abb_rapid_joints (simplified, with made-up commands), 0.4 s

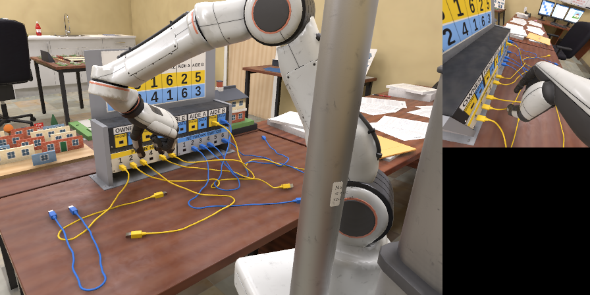R joints -49 22 95 -70 88 123, 573 321 135, 37 11 -92, 27 -96 -1, 23, tips 21 36 177, 22 98 178, 9 62 105, -14 57 94, -31 55 84. Torso joints 369. Base. Camera -389 388 508, 90 -26 -36, -27 -96 2
MoveAbsJ [-48.9,22.0,95.4,-69.8,87.8,122.6], v10, fine, tool0;
g_MoveTo 22.7;
Set_thumb [21.2,35.8,176.5];
Set_index [21.5,97.9,177.7];
Set_middle [9.3,61.7,105.1];
Set_ring [-14.2,56.8,94.0];
Set_little [-30.7,55.2,84.2];
Set_torso [369.4];
Set_base [0.0,0.0,0.0];

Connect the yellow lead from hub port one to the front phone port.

MoveAbsJ [-48.6,33.4,79.8,-70.1,111.6,123.1], v200, fine, tool0;
g_MoveTo 22.3;
Set_thumb [21.2,36.0,176.6];
Set_index [21.4,97.3,177.7];
Set_middle [9.2,61.9,105.0];
Set_little [-30.4,55.1,84.2];
